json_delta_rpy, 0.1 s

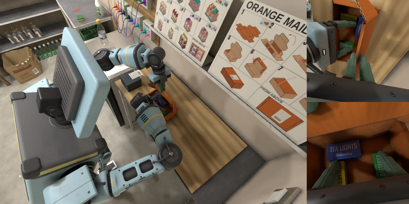R 569 -10 927, 65 1 -76, 4 -100 3, 88. L 597 9 1049, 3 -24 -97, 100 -1 3, 9. Base. Camera 262 -414 1713, 30 47 -83, 83 -55 -1

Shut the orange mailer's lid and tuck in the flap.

{"right": {"position": {"x": 1.1, "y": -0.1, "z": 0.1}}, "left": {"grip": 0.00}}
